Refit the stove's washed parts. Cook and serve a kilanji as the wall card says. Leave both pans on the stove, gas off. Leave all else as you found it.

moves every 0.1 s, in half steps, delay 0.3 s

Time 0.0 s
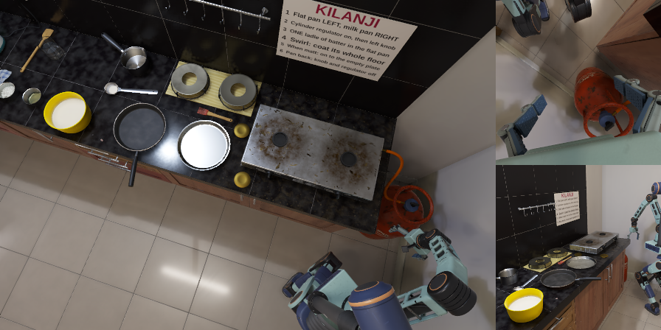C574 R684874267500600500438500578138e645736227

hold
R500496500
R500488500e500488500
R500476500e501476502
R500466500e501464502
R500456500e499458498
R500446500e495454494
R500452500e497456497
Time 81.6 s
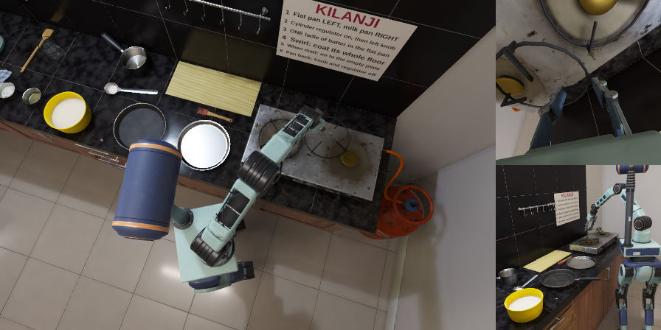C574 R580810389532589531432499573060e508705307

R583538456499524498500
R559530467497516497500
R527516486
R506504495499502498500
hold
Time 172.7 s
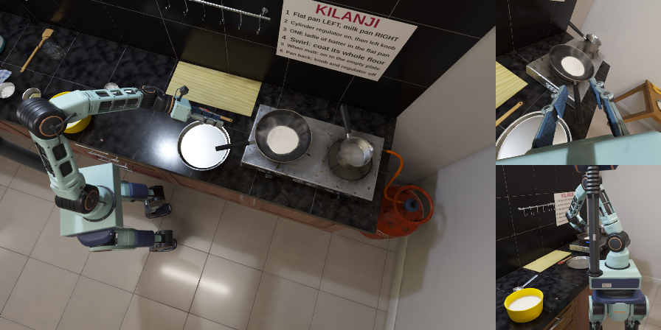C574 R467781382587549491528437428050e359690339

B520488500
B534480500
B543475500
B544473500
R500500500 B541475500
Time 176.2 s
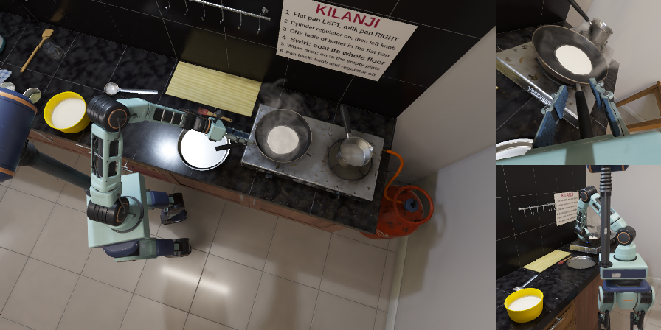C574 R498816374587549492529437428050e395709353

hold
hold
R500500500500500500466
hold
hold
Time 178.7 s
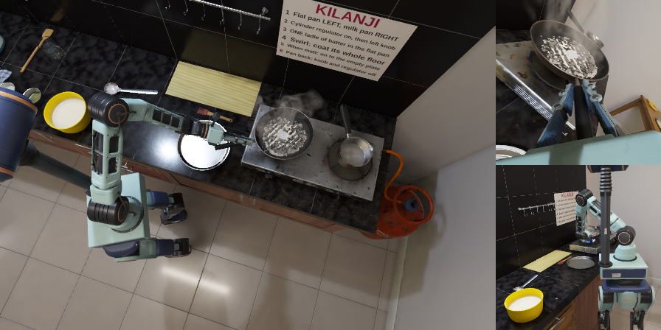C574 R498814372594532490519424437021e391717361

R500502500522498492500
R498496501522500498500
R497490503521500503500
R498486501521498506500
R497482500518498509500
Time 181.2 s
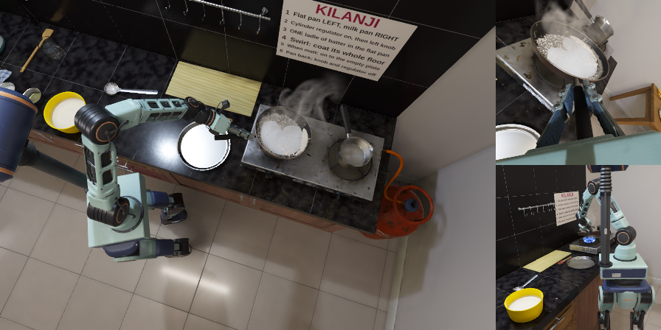C574 R499799373579559486541431440021e393698341

R495524497492498478500e477542550
R496526495497500474500e476546553
R499526496503498475500e476550553
R499528496507498476500e481550549
R499528496508500478500e484550544
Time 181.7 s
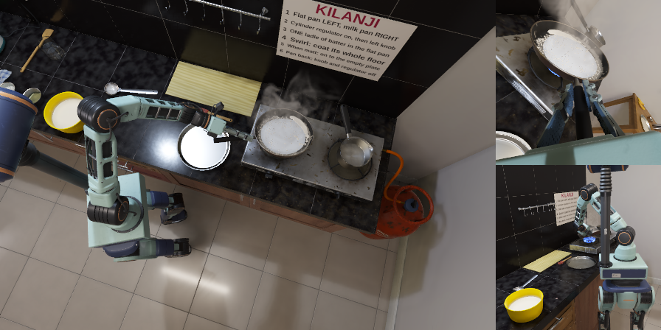C574 R498805372589543483529420448021e388708354

R502526496513500481500e491544536
R503524497521498488500e496530524
R499514498523500497500e501502504
R497506500521502506500e507480486
R498494501518502516500e509456467
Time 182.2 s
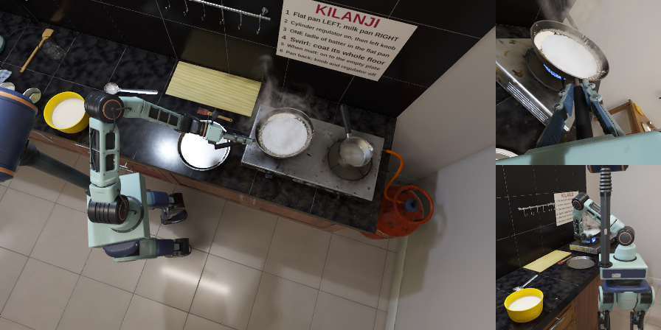C574 R498813372595528489517420442021e385720364

R497484500514500520500
R497484500508500509500
hold
hold
R498496501
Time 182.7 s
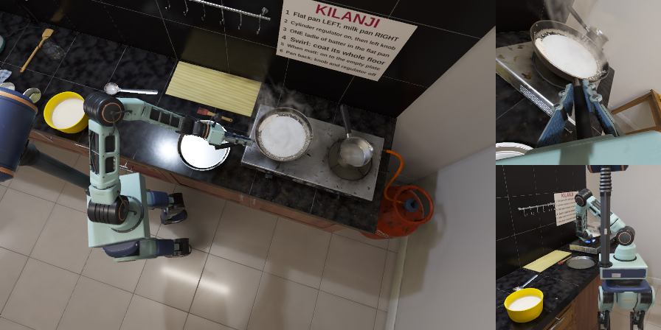C574 R498813372589546494529434431021e388709355

hold
R500496500
R498510501502500496500
R498524501
R498526501502500499500
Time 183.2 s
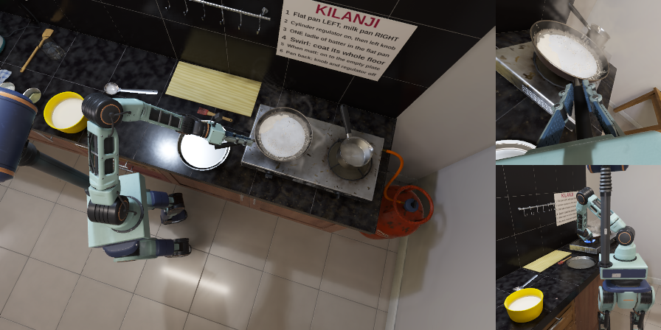C574 R498813372589545494529434431021e388710356

R500520500502500506520
hold
R497504500
R496504501500500500500
hold
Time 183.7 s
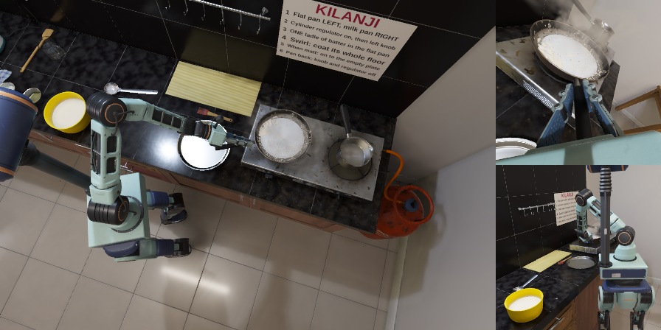C574 R498819372587548494531436430024e391712357

R500500500
Re494504505
R498494504
R495490509
R498490507
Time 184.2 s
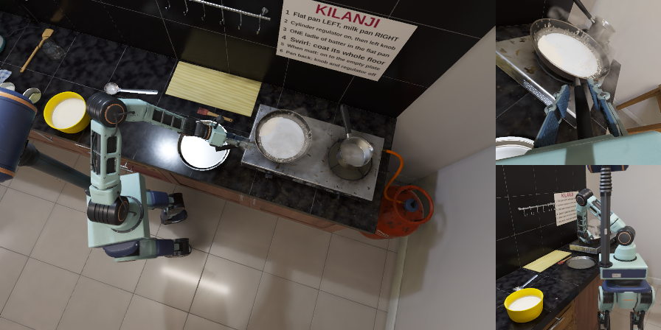C574 R498819372587548494531436430042e390713358

hold
hold
hold
hold
hold
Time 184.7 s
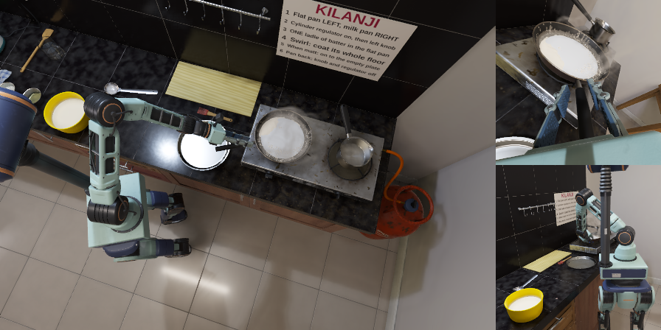C574 R498817373587548494531436430042e389712357

hold
hold
hold
hold
hold
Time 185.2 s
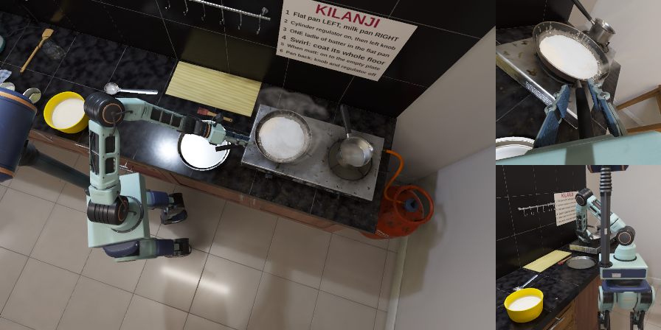C574 R498817373588548494531436430042e389712357

hold
hold
hold
hold
hold
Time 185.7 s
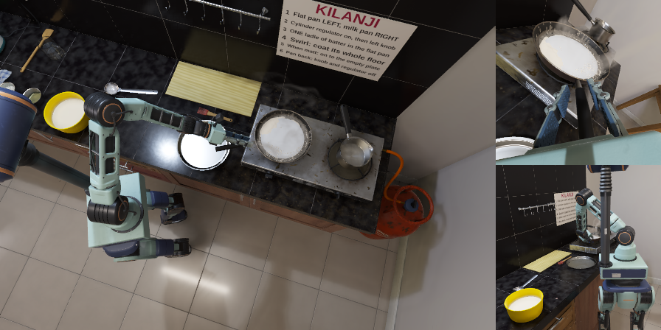C574 R498817373587548494531436430042e389712357

hold
hold
hold
hold
hold
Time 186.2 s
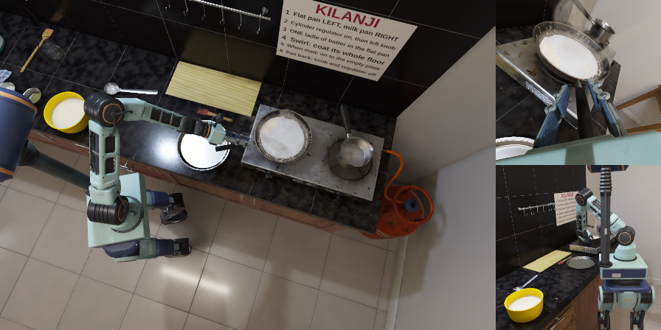C574 R498817373587548494531436430042e389712357

hold
hold
hold
hold
hold
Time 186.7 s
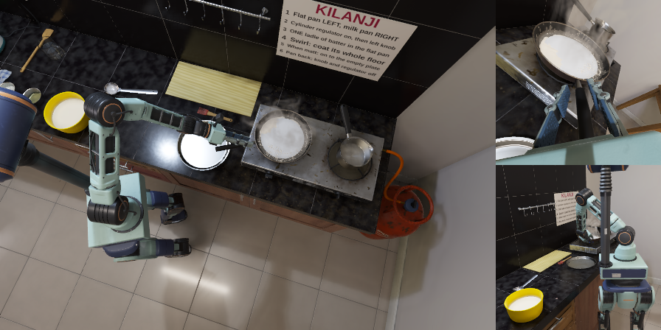C574 R498817373587548494531436430042e389712357

hold
hold
hold
hold
hold
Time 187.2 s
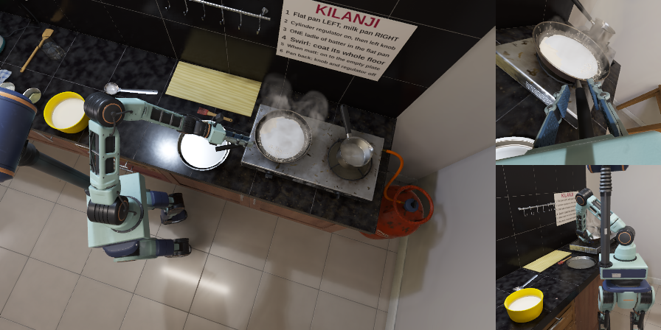C574 R498817373587548494531436430042e389712357

hold
hold
hold
hold
hold
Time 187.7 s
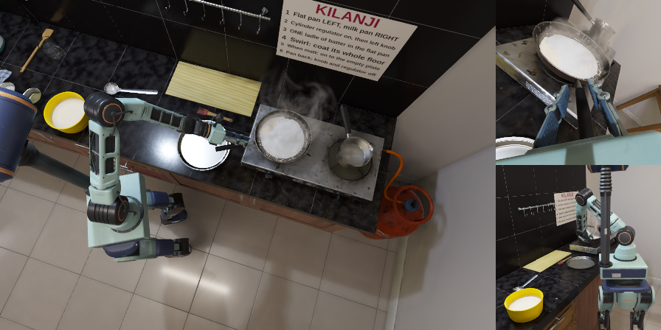C574 R498817373587548494531436430042e389712357

hold
hold
hold
hold
hold
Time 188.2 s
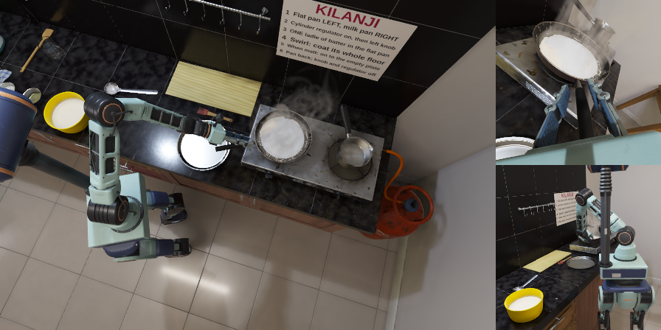C574 R498817373587548494531436430042e389712357

hold
hold
hold
hold
hold
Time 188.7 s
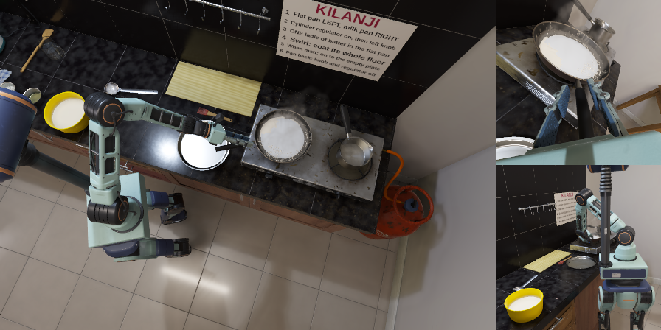C574 R498817373587548494531436430042e389712357

hold
hold
hold
hold
hold
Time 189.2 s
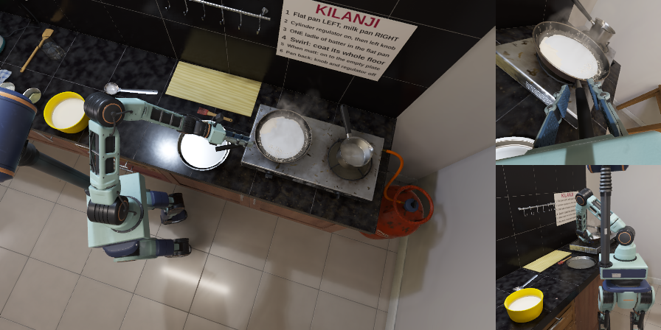C574 R498817373587548494531436430042e389712357

hold
hold
hold
hold
hold
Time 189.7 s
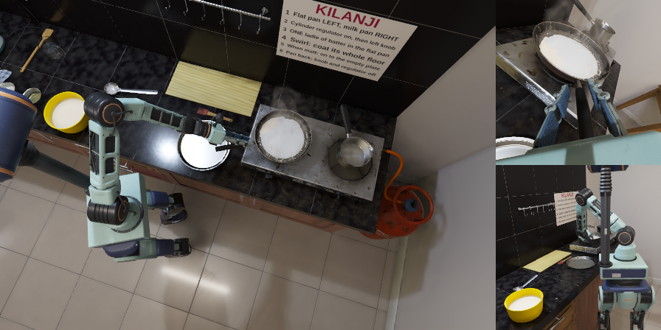C574 R498817373587548494531436430042e389712357

hold
hold
hold
hold
hold
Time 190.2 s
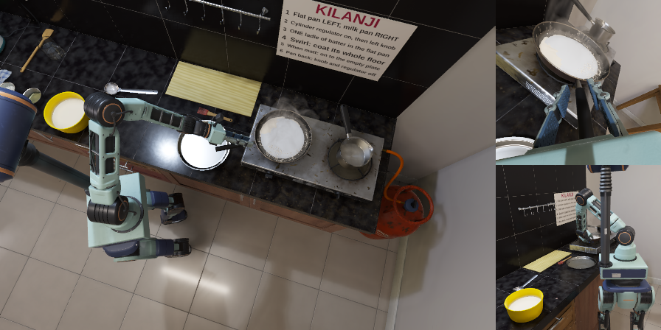C574 R498817373587548494531436430042e389712357

hold
hold
hold
hold
hold
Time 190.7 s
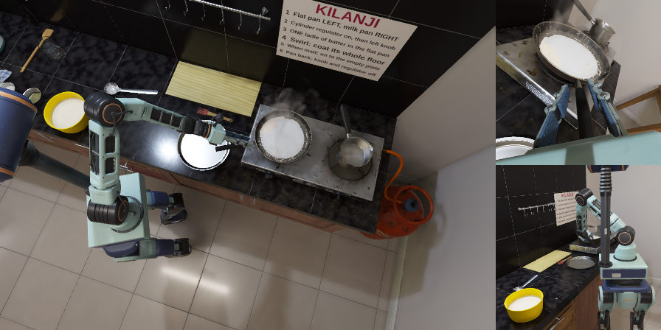C574 R498817373587548494531436430042e389712357

hold
hold
hold
hold
hold
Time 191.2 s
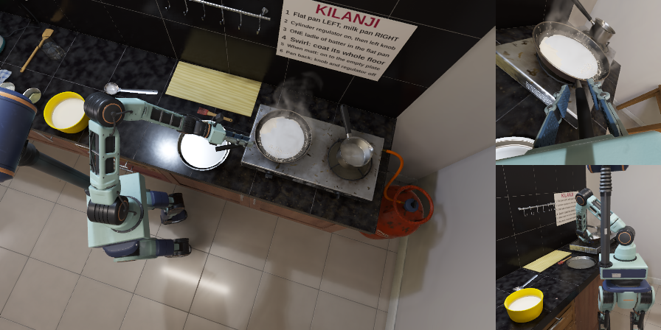C574 R498817373587548494531436430042e389712357

hold
hold
hold
hold
hold
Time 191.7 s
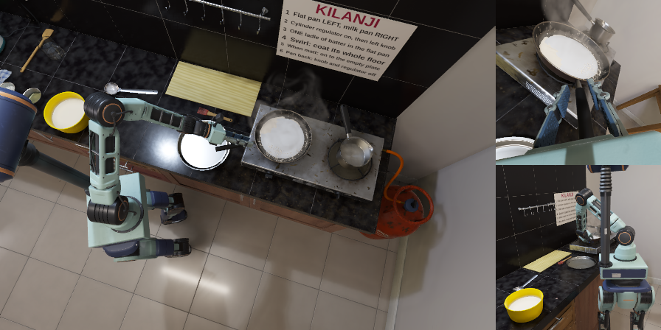C574 R498817373587548494531436430042e389712357

hold
hold
hold
hold
hold
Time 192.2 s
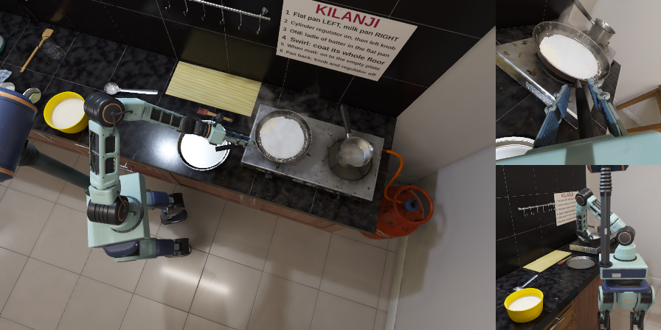C574 R498817373587548494531436430042e389712357

hold
hold
hold
hold
hold
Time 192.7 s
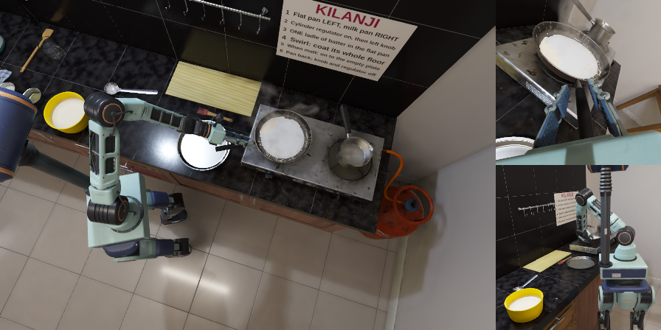C574 R498817373587548494531436430042e389712357

hold
hold
hold
hold
hold
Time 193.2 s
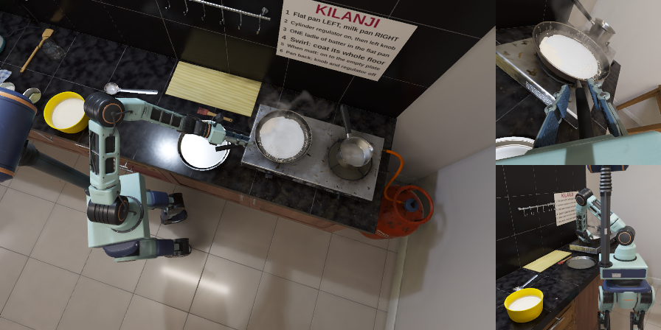C574 R498817373587548494531436430042e389712357

hold
hold
hold
hold
hold
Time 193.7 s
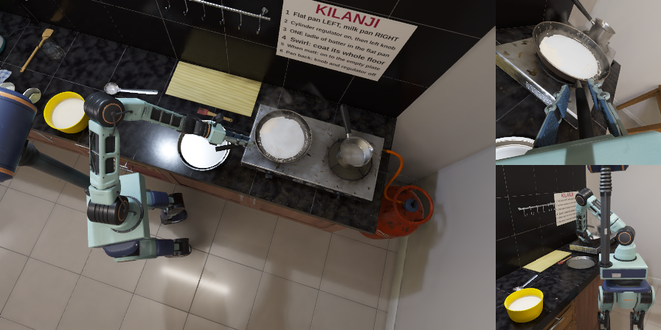C574 R498817373587548494531436430042e389712357

hold
hold
hold
hold
hold
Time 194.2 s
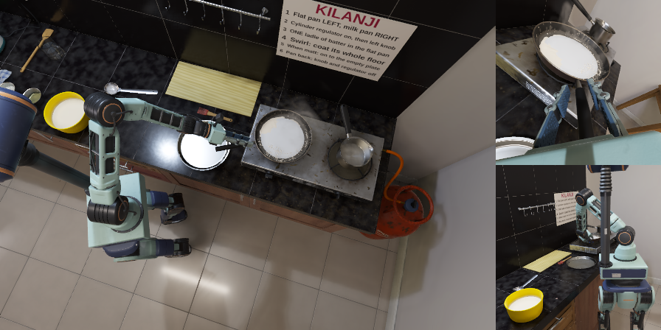C574 R498817373587548494531436430042e389712357

hold
hold
hold
hold
hold
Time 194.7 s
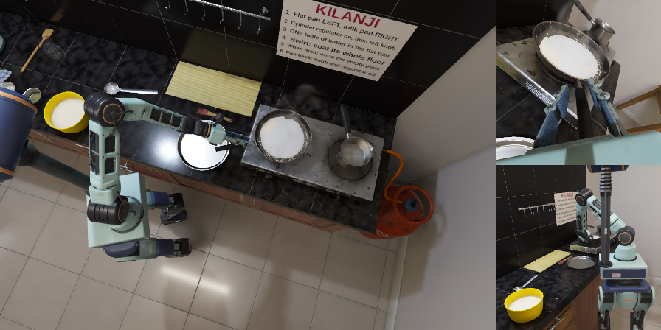C574 R498817373587548494531436430042e389712357

hold
hold
hold
hold
hold
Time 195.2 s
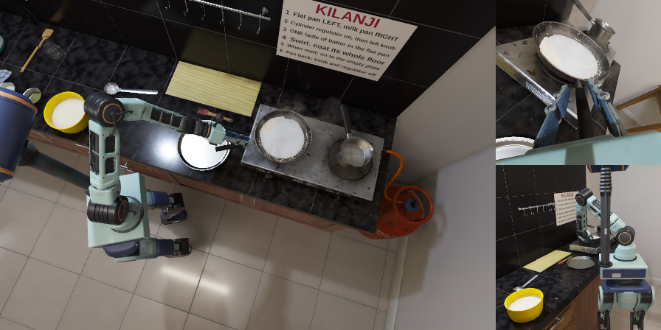C574 R498817373587548494531436430042e389712357

hold
hold
hold
hold
hold
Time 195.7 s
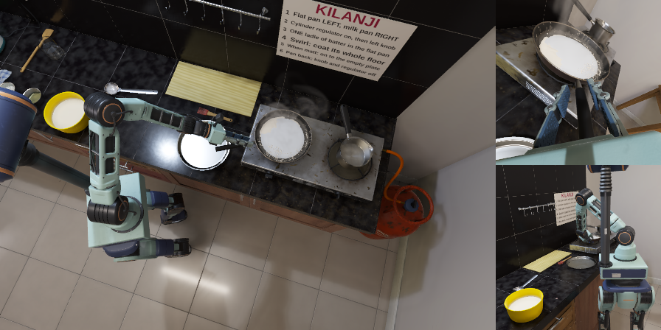C574 R498817373587548494531436430042e389712357

hold
hold
hold
hold
hold
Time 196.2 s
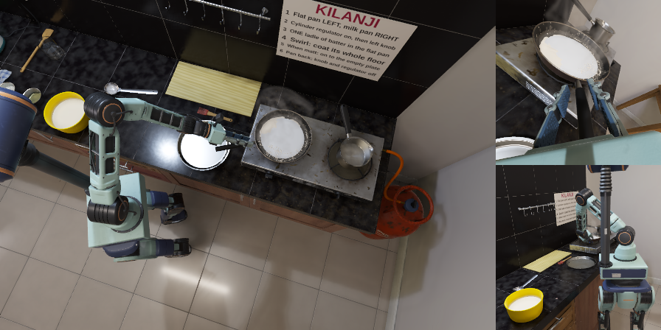C574 R498817373587548494531436430042e389712357

hold
hold
hold
hold
hold
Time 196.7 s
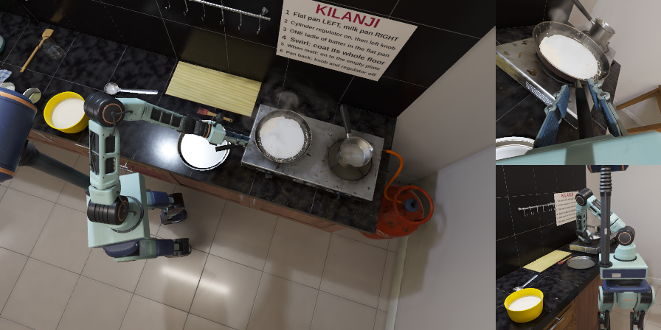C574 R498817373587548494531436430042e389712357

hold
hold
hold
hold
hold
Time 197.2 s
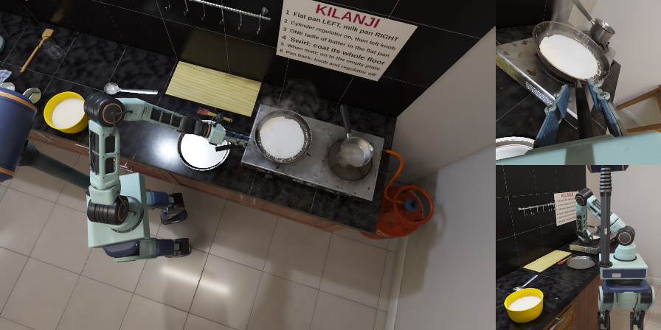C574 R498817373587548494531436430042e389712357

hold
hold
hold
hold
hold
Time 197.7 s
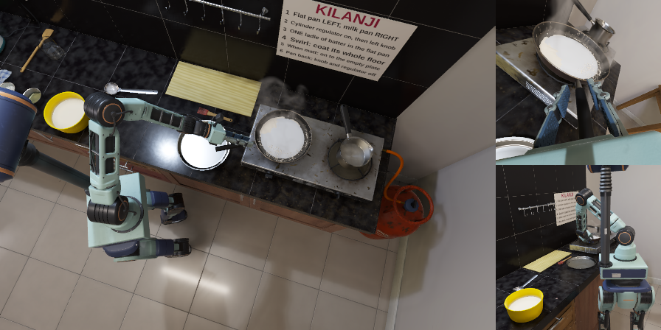C574 R498817373587548494531436430042e389712357

hold
hold
hold
hold
hold
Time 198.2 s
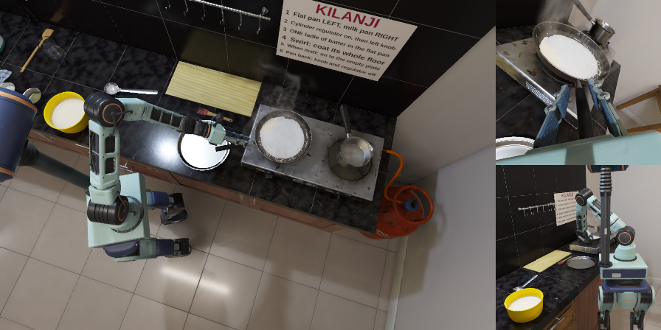C574 R498817373587548494531436430042e389712357

hold
hold
hold
hold
hold
